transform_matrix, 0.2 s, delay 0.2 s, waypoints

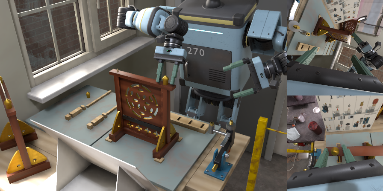R 543 33 339, 56 9 -82, 16 -99 0, 44. L 392 234 314, 38 -83 -40, 16 -37 92, 110. Base. Camera 1386 527 824, -71 -50 -49, -56 83 -5
right matrix: 0.813 0.164 0.559 0.543 0.134 -0.986 0.095 0.033 0.567 -0.002 -0.824 0.339; gripper: 0.044
left matrix: 0.911 0.157 0.380 0.392 0.411 -0.368 -0.834 0.234 0.009 0.917 -0.400 0.314; gripper: 0.110
base: 0.000 0.000 0.000

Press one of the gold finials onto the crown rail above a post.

right matrix: 0.812 0.165 0.560 0.542 0.134 -0.986 0.097 0.033 0.569 -0.004 -0.823 0.348
left matrix: 0.913 0.151 0.379 0.392 0.408 -0.365 -0.837 0.234 0.012 0.918 -0.395 0.313
